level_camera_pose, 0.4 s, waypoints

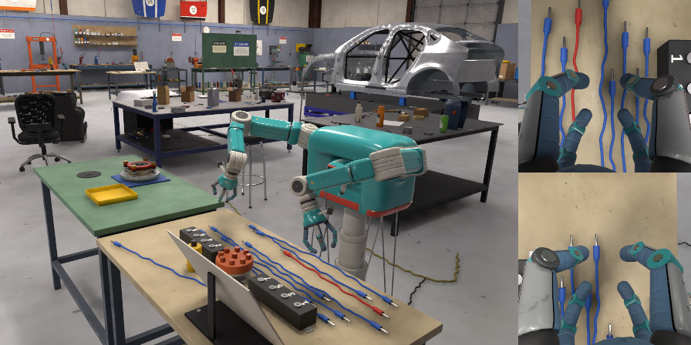R -148 630 1822, -32 85 42, 93 37 -6, 47, tips 0 -31 123, 30 0 123, 0 30 123, -30 0 123. L 223 633 1330, 32 85 -42, -20 -37 -91, 47, tips 0 30 123, 30 0 123, 0 -30 123, -30 0 123. Base. Camera 803, 1 28 96, 100 -2 0
R463658706468585542593537494047t500500500i500500500m500500500r500500500 L556658583532585458480463409047t500500500i500500500m500500500r500500500 B500500500

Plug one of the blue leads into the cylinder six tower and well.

R458682703468585542593537494048i501500500m500501500r499500500 L552683581532585458480463409047 B500500501
